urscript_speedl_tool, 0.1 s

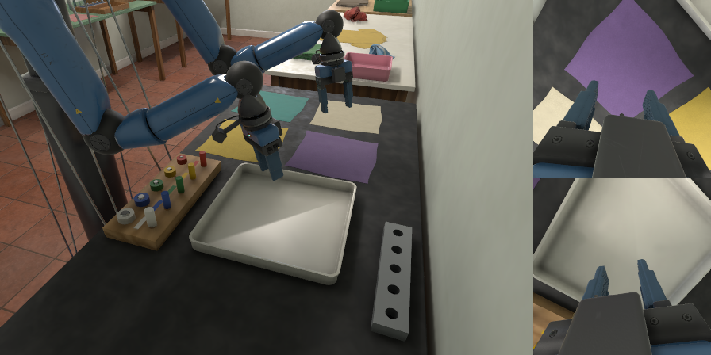R 12 463 691, 25 97 1, 48 -11 -87, 44. L 210 426 975, 18 97 -16, -96 14 -25, 66. Base. Camera 594, 0 58 82, 100 0 0

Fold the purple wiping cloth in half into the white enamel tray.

speedl(in_tool([0.148, -0.014, 0.033, 0.16, -0.17, -0.59]), a=5) # right
rq_move(128) # right
speedl(in_tool([-0.001, -0.003, 0.036, -0.17, -0.07, 0.50]), a=5) # left
rq_move(87) # left
set_base([0.000, 0.000, 0.00])
